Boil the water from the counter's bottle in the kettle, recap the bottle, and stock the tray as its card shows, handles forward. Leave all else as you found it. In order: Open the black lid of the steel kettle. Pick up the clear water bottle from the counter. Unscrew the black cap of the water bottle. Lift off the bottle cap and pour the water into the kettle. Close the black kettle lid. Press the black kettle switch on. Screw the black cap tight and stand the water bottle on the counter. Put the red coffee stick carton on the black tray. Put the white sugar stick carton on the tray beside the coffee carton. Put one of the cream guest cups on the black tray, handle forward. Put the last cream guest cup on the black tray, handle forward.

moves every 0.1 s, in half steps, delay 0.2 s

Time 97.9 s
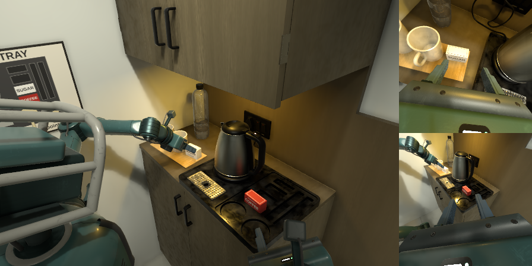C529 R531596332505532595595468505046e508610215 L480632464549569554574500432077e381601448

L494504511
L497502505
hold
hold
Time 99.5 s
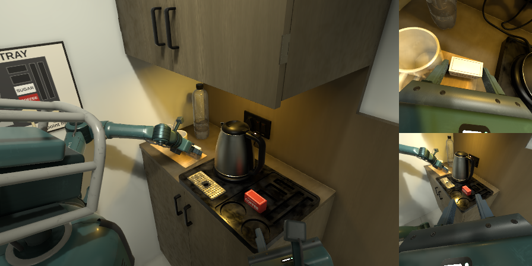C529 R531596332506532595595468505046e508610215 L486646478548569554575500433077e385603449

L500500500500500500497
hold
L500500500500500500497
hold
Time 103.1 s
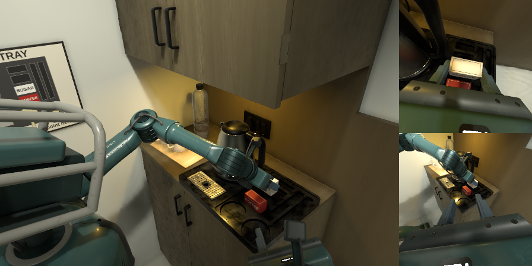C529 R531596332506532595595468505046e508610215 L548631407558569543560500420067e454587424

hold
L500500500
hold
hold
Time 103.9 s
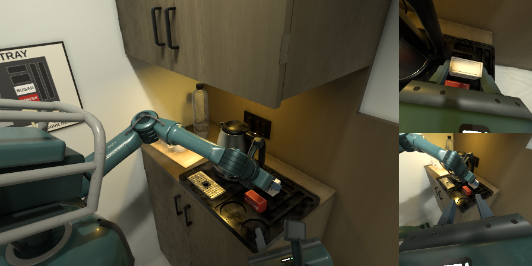C529 R531596332506532595595468505046e508610215 L549632407559569543559500419067e455588423

L503536512
L502530508
L501524506
L500520502
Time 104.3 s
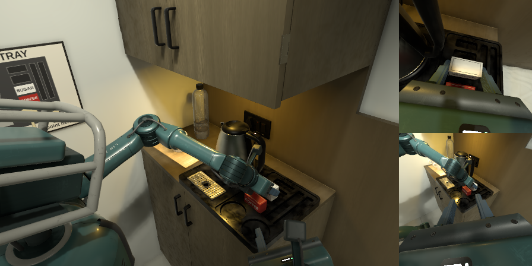C529 R531596332506532595595468505046e508610215 L549639409558569543559500419067e455592425

L500516500
L500514500
L500514500
L500514500
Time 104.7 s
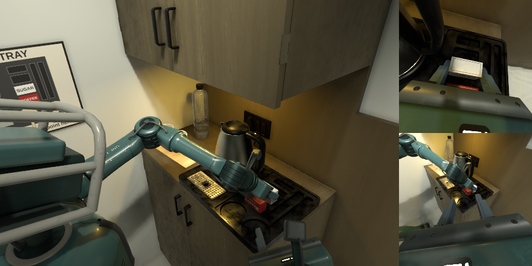C529 R531596332506532595595468505046e508610215 L550644410558569543559500419067e455594425

L500512500e502498498
hold
L500500498502500500519
hold
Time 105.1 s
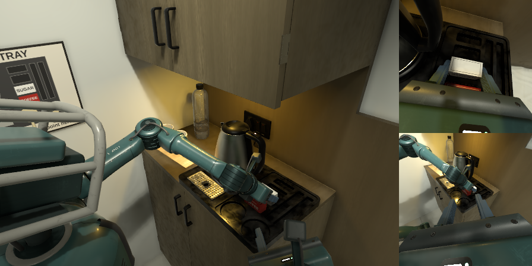C529 R531596332506532595595468505046e508610215 L550647410558569543559500419067e456595425

L500500500
hold
hold
hold
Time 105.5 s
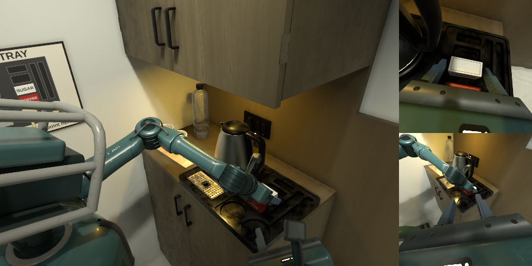C529 R531596332505532595595468505046e508610215 L550647410558568544559501419086e456595425

L486480491
L474460483
L466452483
L459458492500500500497
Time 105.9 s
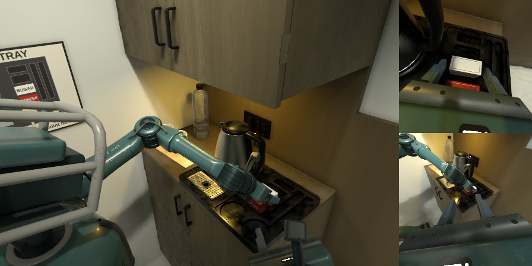C529 R531596332505532595595468505046e508610215 L548644408559568544559501419086e455594425

L445464510500500500496
L428468528500498500497
L417472540
L410476546500496500497e414482549
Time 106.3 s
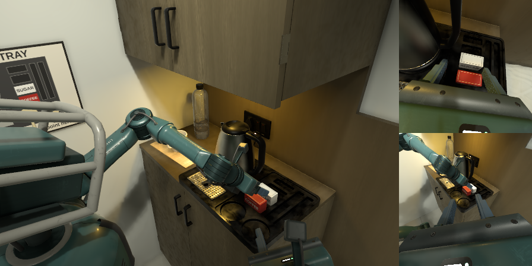C529 R531596332505532595595468505046e508610215 L537635408559568544559501419080e449588429

L409478550e408486546
L409480554500496500497e403496543
L410482556e396506541
L410484558500498500497e395512533
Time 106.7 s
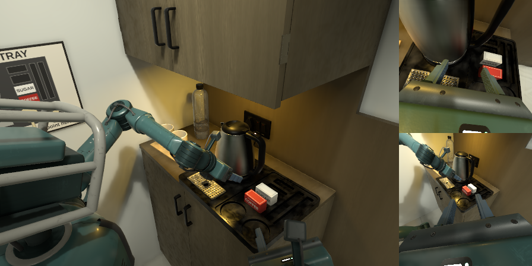C529 R531596332505532595595468505046e508610215 L517630418559568545561500421074e431584439

L413486560500496500500e391520527
L413490564500496500497e390528520
L414490566
L416490565500498500497
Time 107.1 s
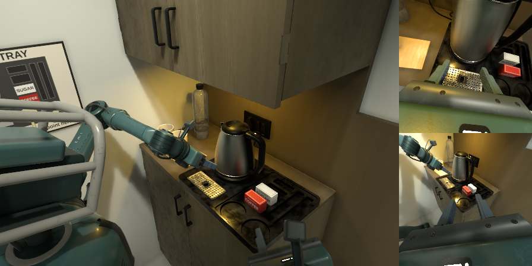C529 R531596332505532595595468505046e508610215 L500627429558567546562500422071e408587447

L418494565
L422498566502496502497
L426502565
L430504564500496500497
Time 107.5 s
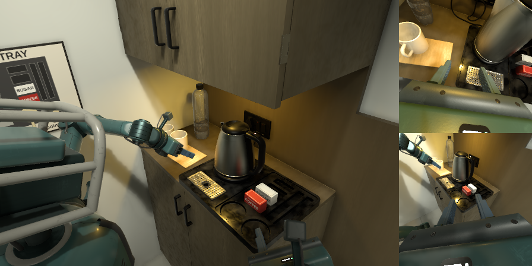C529 R531596332505532595595468505046e508610215 L480625445558567547563500423062e383597448

L434508565
L441512566500498500497
L444516565500498500500
L446518563502496500497
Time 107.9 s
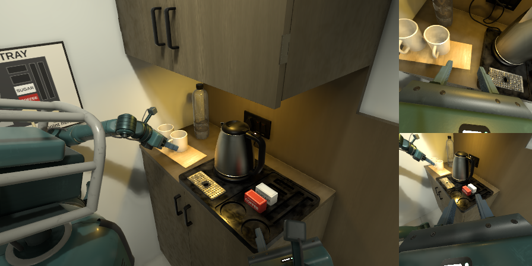C529 R531596332505532595595468505046e508610215 L466625457557566549565500424059e364609443

L451516558e461538472
L460512550500498500497e471534478
L473508535
L484506520500498500497
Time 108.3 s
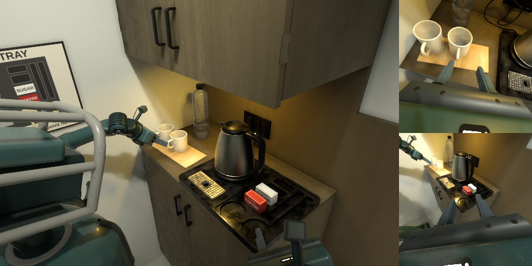C529 R531596332505532595595468505046e508610215 L453629472556566550566500425050e354618436

L491504508
L497502503500500500497
hold
L500500500500500500497
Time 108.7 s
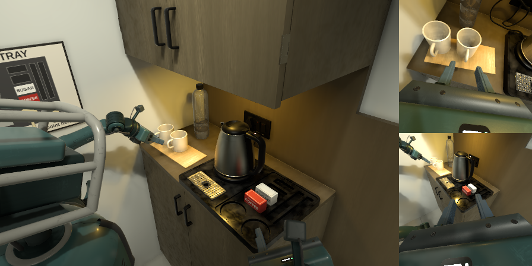C529 R531596332506532595595468505046e508610215 L450630476556566551567500426044e351621434

hold
L500500500500500500497
hold
L500500500500500500497
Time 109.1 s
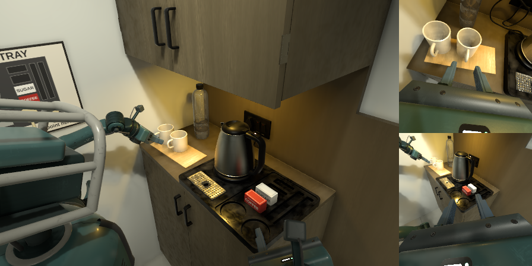C529 R531596332506532595595468505046e508610215 L450631476556566551567500426038e351621434

hold
L505504503500498500495
L521518514500492500500
L534532523500488500500
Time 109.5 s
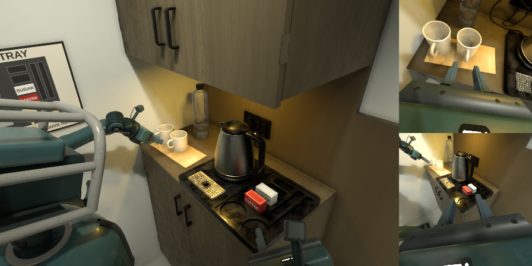C529 R531596332506532595595468505046e508610215 L450631476556566551567500426031e351621434

L536536527500490500500
L532532526502494500500
L525526521
L518520517
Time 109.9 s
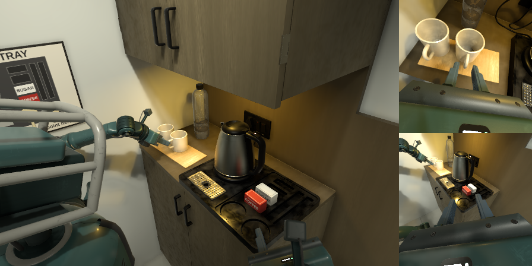C529 R531596332506532595595468505046e508610215 L457637481552566554572500430030e355617437

L511516512
L506510507
L503504503
hold
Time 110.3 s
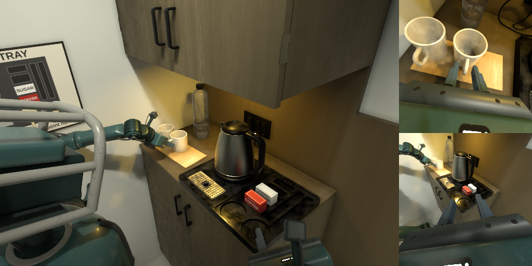C529 R531596332506532595595468505046e508610215 L460641484552565555572501431030e359614440

hold
L500500500500500500470
hold
hold
